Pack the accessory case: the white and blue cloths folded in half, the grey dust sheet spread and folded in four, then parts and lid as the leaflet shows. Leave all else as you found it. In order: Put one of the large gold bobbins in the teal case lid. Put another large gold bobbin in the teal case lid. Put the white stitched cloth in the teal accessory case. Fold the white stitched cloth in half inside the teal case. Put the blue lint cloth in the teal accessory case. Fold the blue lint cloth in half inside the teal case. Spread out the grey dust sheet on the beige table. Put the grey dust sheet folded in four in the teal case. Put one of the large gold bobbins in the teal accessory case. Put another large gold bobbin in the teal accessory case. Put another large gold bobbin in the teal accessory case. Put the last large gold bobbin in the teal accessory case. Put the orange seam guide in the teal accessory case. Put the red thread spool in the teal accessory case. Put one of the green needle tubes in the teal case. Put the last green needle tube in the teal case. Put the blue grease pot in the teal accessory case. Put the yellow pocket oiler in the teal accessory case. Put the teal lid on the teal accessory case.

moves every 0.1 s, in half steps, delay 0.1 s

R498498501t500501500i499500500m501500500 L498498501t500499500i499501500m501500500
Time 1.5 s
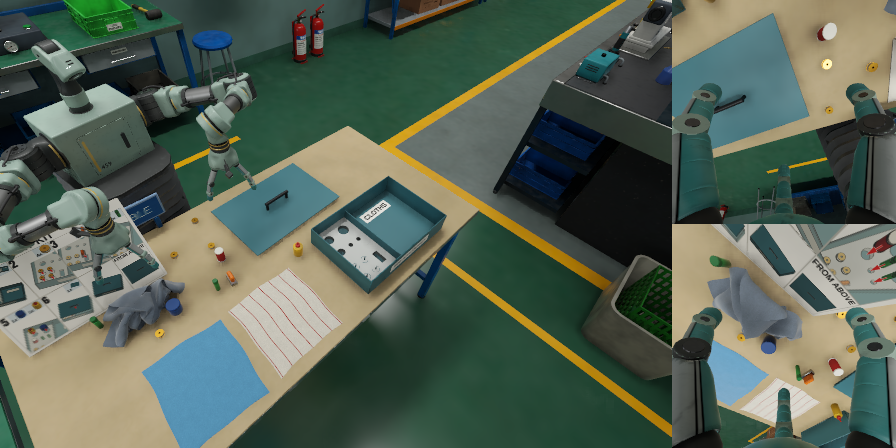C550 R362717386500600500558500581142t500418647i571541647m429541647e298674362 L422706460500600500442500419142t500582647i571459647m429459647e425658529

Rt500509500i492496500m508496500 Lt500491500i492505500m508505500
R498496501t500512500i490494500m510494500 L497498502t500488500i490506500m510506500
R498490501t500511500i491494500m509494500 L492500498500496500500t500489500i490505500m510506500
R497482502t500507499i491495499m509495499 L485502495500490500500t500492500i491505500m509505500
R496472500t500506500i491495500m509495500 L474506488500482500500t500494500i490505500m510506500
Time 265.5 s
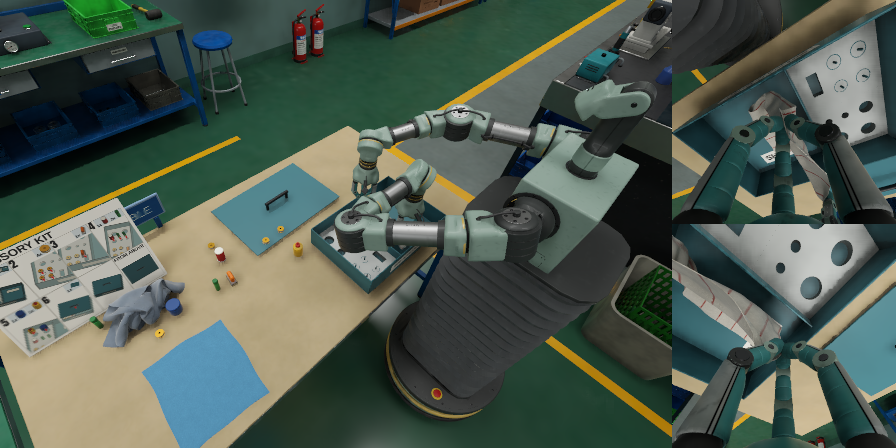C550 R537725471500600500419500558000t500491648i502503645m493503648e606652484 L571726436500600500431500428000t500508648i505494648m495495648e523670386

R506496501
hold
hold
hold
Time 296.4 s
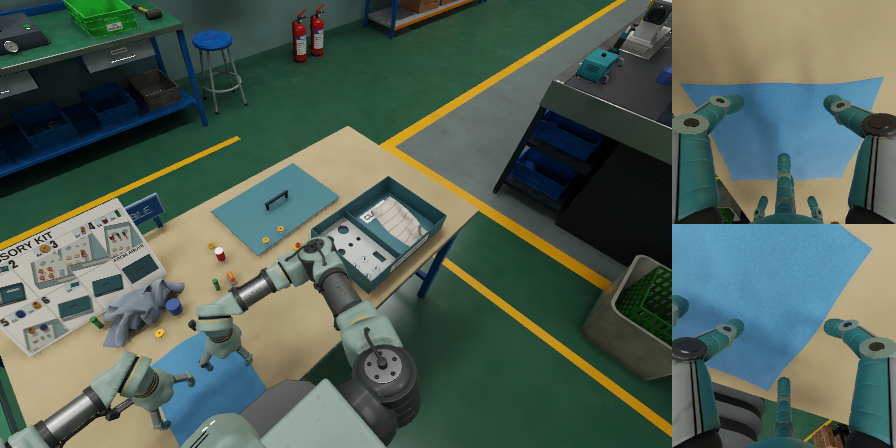C550 R439752334496600498577504564099t500442647i550529646m450529647e502678368 L407752305503600504406502535099t500558647i550471647m450471647e372674243

R502520499 L503520498
R502526499 L503526498
R503532498 L503532498
R503532498 L503532498
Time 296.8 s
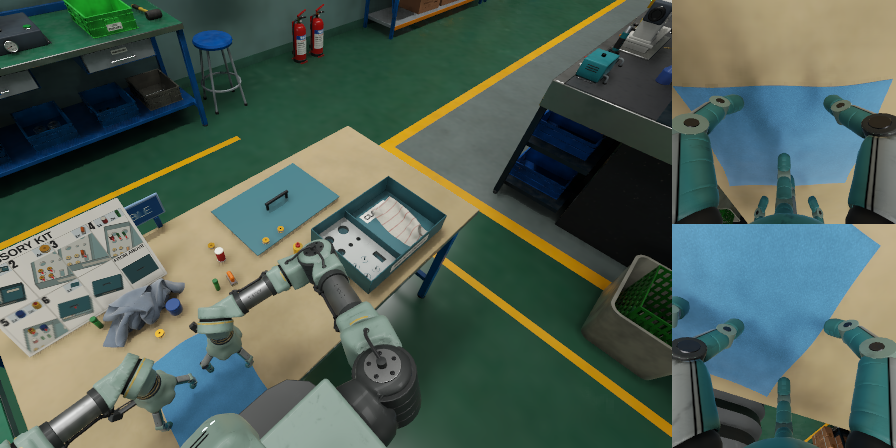C550 R439756334496600498577504564099t500442647i550529646m450529647e502680367 L407756305503600504406502535099t500558647i550471647m450471647e373676243

R503528498 L503528498
R502522499 L502522496
R502516499 L502516499
R502512499 L502512499
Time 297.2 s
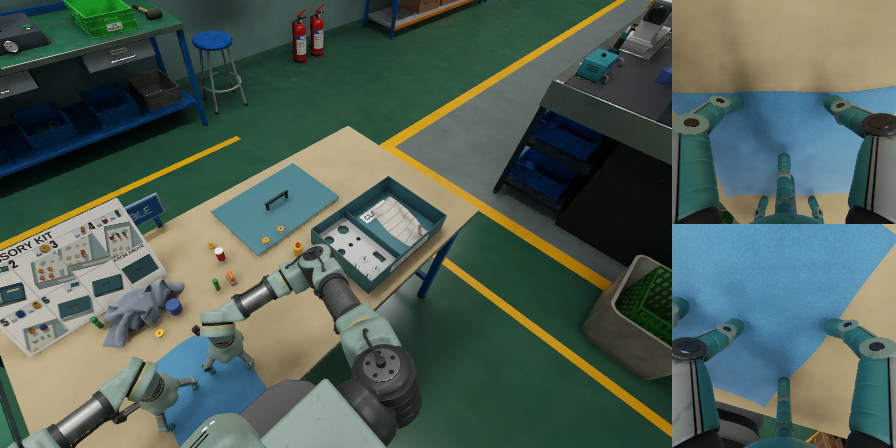C550 R439761334496600498577504564099t500442647i550529646m450529647e502683365 L407761304503600504406502535099t500558647i550471647m450471647e374679243

R502508499 L502510499
R502506499
L501506497
hold
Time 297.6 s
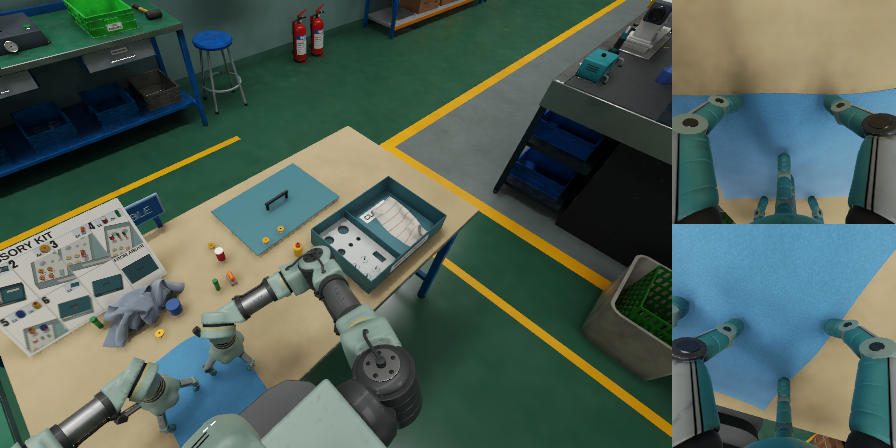C550 R440762334497600498577504564099t500442647i550529646m450529647e502684365 L407762305503600503406502535100t500558647i550471646m450471647e374680244

R500504500
Rm499501500 Li500501501
hold
hold
hold
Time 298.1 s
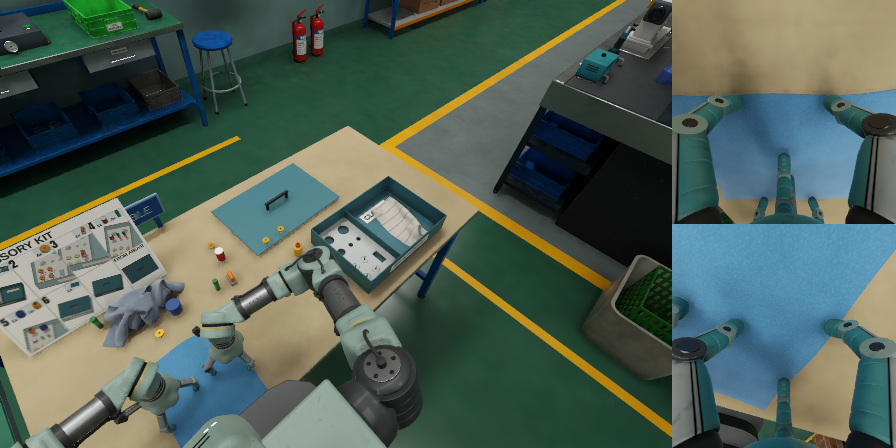C550 R439762334497600498577504564100t500442647i550529646m449529646e502684365 L407762304503600503406502535099t500558647i550471646m450471647e375680244

R503504498t500505499i495497500m505498500 L501504497t500495500i495504501m503502500
R504504500m505497500
Rt500504500 L498504497m503502500
R506504501i495497501m506497501 L498504497m504502500
Ri495497501 L497504495t500499500i495503500
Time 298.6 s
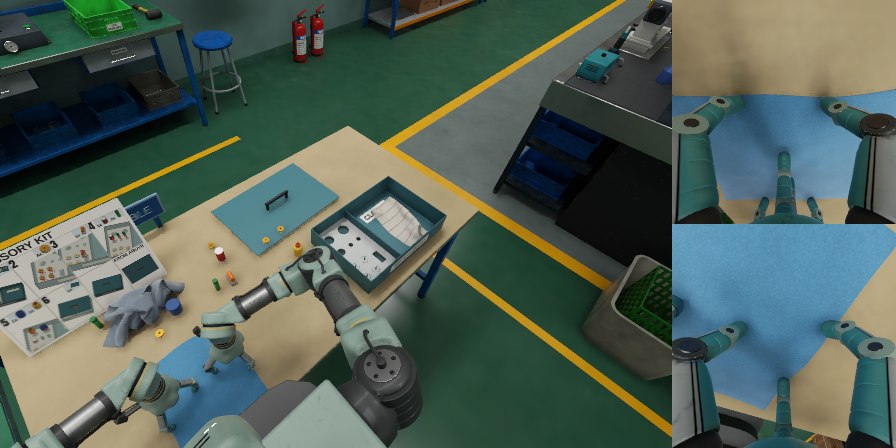C550 R440762334497600498577504564092t500447646i547527646m451527646e502684365 L407762304503600502406502535093t500553647i549471646m453473647e374680244

R506504501t500497500m506498501 Lt500503500i500501500m504502499
R504504502i495498500m505498500 L497504495m504502500
R504504502t500497500i495498500m505498500 Lm504502500
R507504503i495498500m505498500 L497504495m504502500
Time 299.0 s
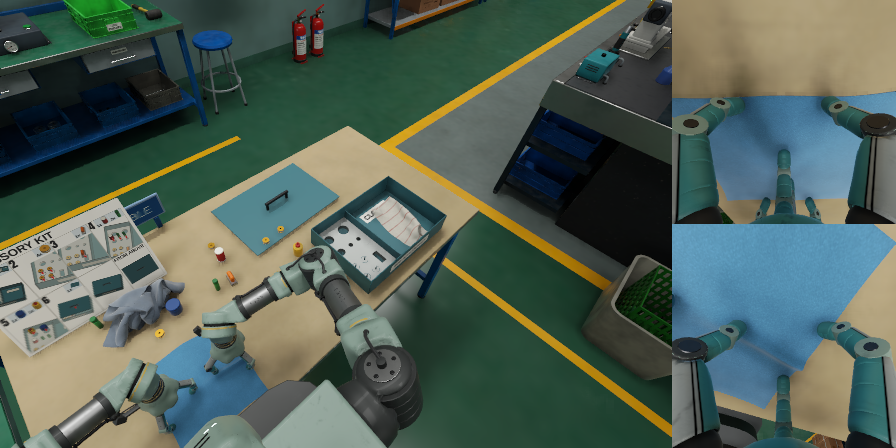C550 R440762335497600498577504564088t500445647i543524646m455525646e503684365 L406763304503600503406502535090t500555647i547470646m458476647e374680243

Ri495498500m505498501 L497504495m504502500
R506504501m505498501 Lm504503500
R506504501i495498501m505498501 L496504493m504503500
R505504504i496498500 Lm504503500
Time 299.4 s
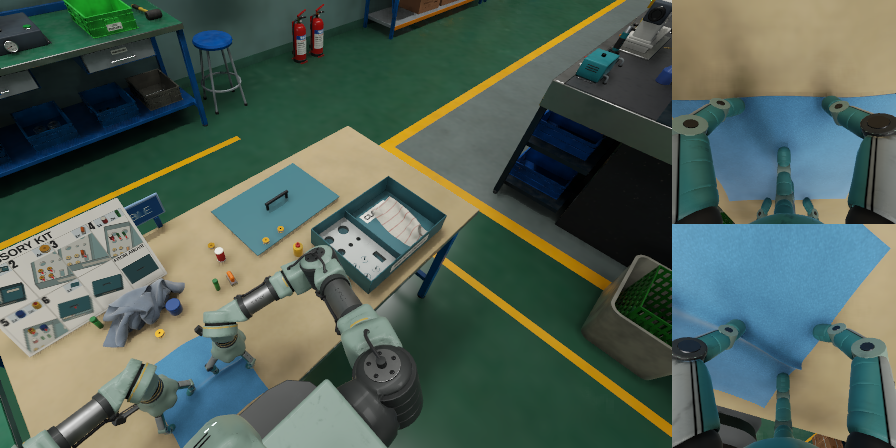C550 R441762335497600498577504564083t500444647i539522646m458522646e503684365 L406763304503600503406502535087t500556647i547470646m462478647e374680243

Ri496498500m505499500 L496504493m505502500
R507504503i495498500m505499500 L496502493m505502500
Rm505499500 Lm505502500
R506504501i496498501m505500501 L496502493m505503500
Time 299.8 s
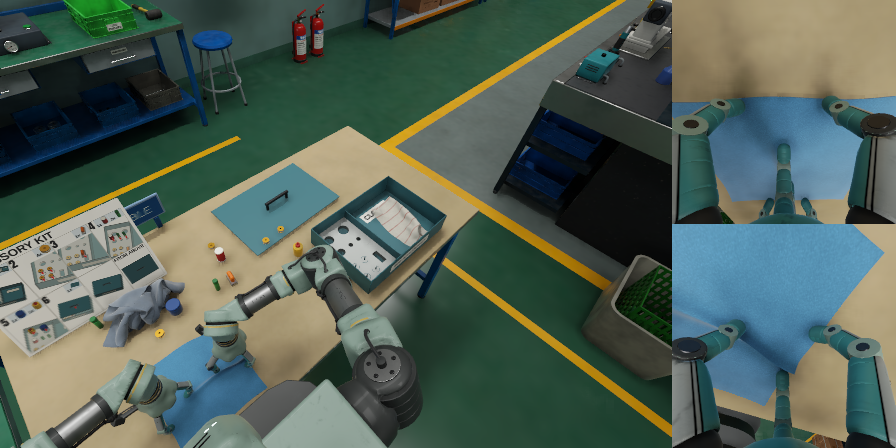C550 R441762336497600498577504564076t500444647i535519646m463519646e504684366 L405763303503600503406502535083t500556647i546470646m467481647e374680242

R506504501i496499501m505500501 L496504493m505503500
R506504501i496498501m505500501 Lm505503500
R507504503i495498500m505500500 L496504493m505503500
Ri495498500m505500500 Lm505503500
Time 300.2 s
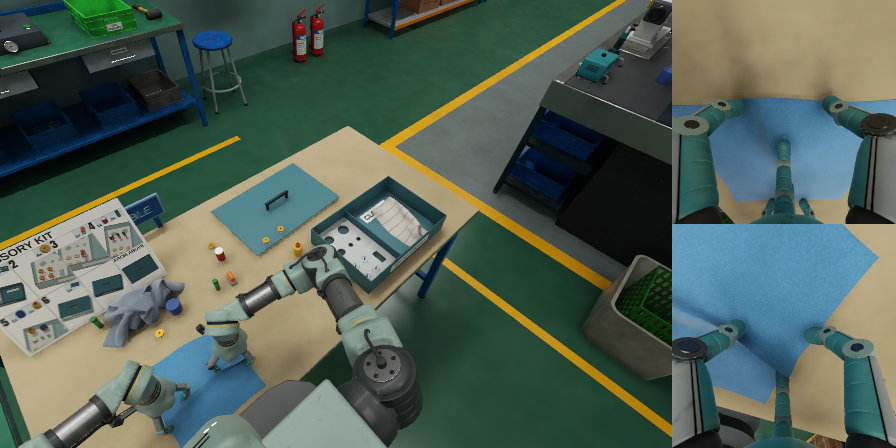C550 R441762336496600498577504564069t500444647i531517647m468516646e505684366 L405763303503600503406502535078t500556647i545470646m473484647e373680242

R507504503i495498500m505500500 L496504493m505503500
Ri495499500m504500501 Lm505503500
R507502500i496499500m504500501 L496502493m505503500
R507502500i496499501m504500501 L496502493m505503500
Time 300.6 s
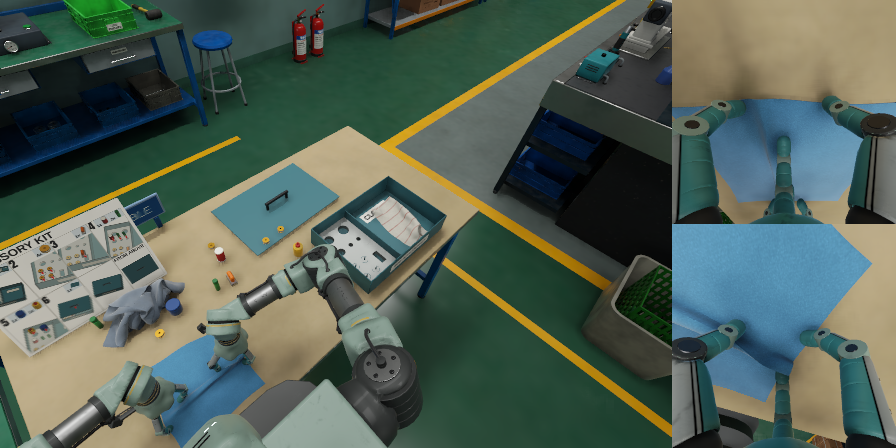C550 R442763336496600498577504564061t500444647i525514646m473513646e505684366 L405763302503600503406502535073t500556647i544470646m479488647e373680241

R508502502i496499501m504500501 L496504493m505503500
Ri496498501m505500501 L496504493m505503500
R507502503i496498500m505500500 Lm505503500
Ri495498500m505500500 L496502493m505503500
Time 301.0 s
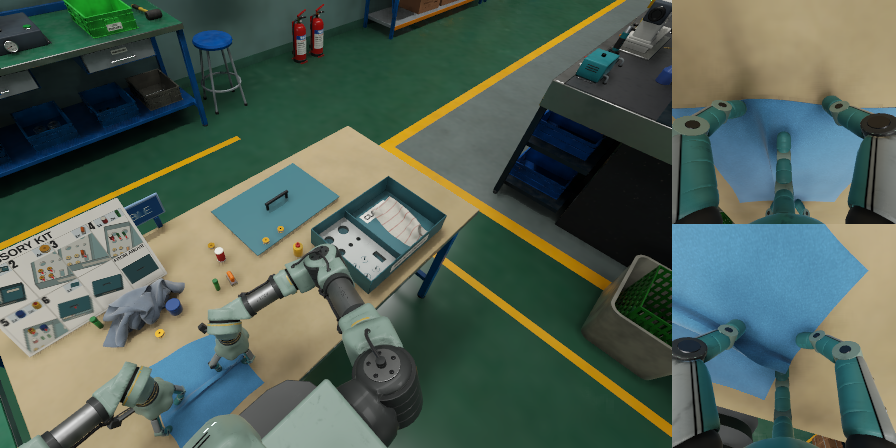C550 R442762337496600498577504564053t500444647i521511647m478510646e506684366 L404763302503600503406502535068t500556647i544470646m485491647e373680241

R507502503i496498500m505500500 L496502493m505503500
Ri496499501m504500501 L496502493m505503499
R507502500i496499501m504500501 L496504493m506503499
R507502500i496499501m504500501 L496504493m505503500
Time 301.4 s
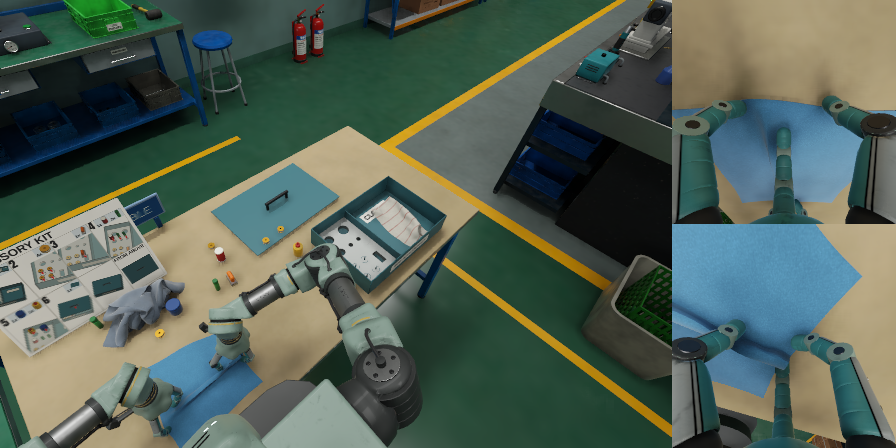C550 R443763337496600498577504564045t500444647i516508646m484507646e506684367 L404763302503600503406502535064t500556647i544470646m491494647e373680240

Ri496498500m505500500 Lm504503500
R506502501i495498500m505500500 Lm505503500
Ri496498500m505500500 L497502495m505503500
Ri496499501m504499501 Lt500499500i500504501m502501499
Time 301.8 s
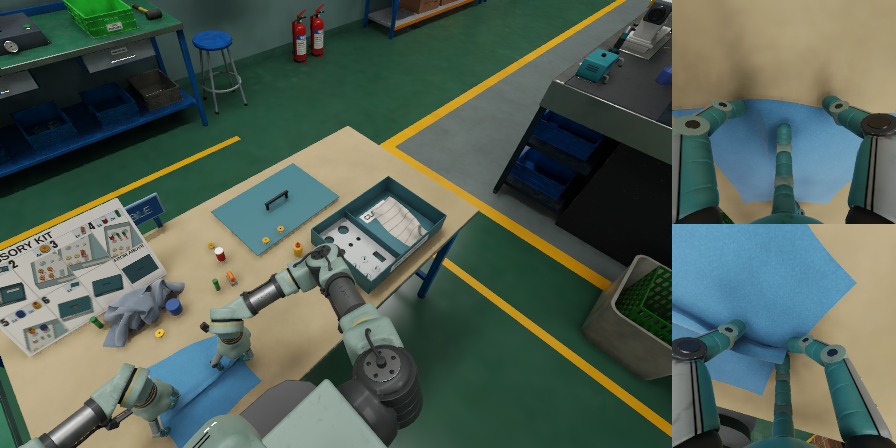C550 R443763337496600498577504564037t500444647i510505646m489505646e507683367 L403763301503600503406502535060t500556647i544470646m496498647e373680240

Ri496499501m504500501 Lt500486499i484513499m513508490
Ri496499501m504498500 Lt500496500i498505501m502501500
Ri496498500m505498500 Lt500495500i497505501
Ri495498500m505497500 Lt500495500i497503501
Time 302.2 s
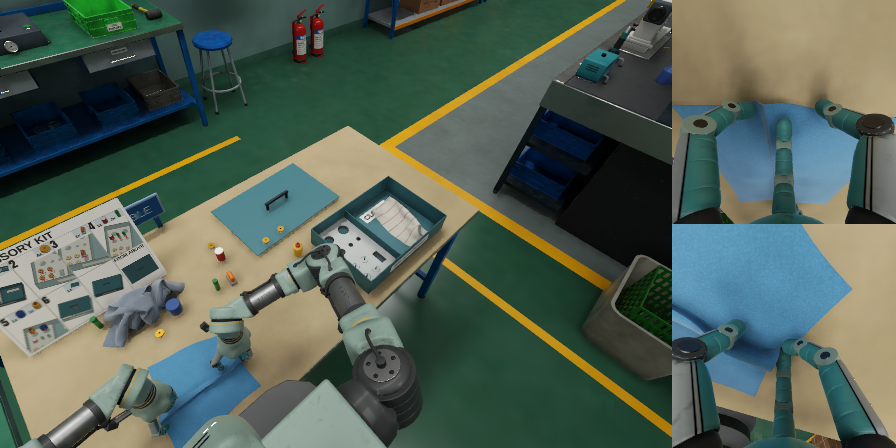C550 R444762338496600498577504564031t500444647i506503647m493504647e507683367 L403763301503600503406502535048t500549646i538477646m502501644e373680240

Ri495498500m506497499 Lt500495500
Rt500502500i498500499m504499499 Lt500495500
Rt500515499i484492489m517492489 Lt500495500i497503501
Rt500527496i472485476m529485475 Lt500495500i497503501
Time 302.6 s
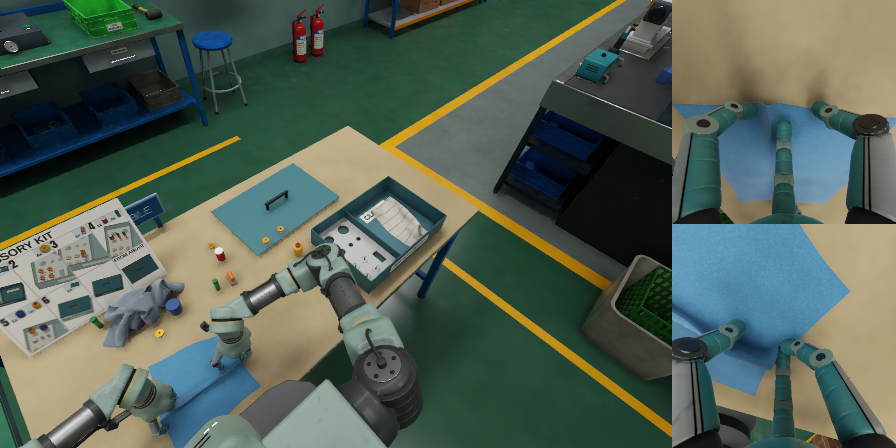C550 R444762338496600498577504564028t500445647i505501647m494502648e507683367 L403763301503600503406502535040t500543647i536478646m500500647e373680239

Rt500534492i463482465m537481464 Lt500495500i497503501
Rt500526492i463486467m539484466 Lt500495500i497503501
R502498499t500496503i496510503m505508502 Lt500495500i497503500
Rt500495504i491510500m510508498 Lt500495500i496503500
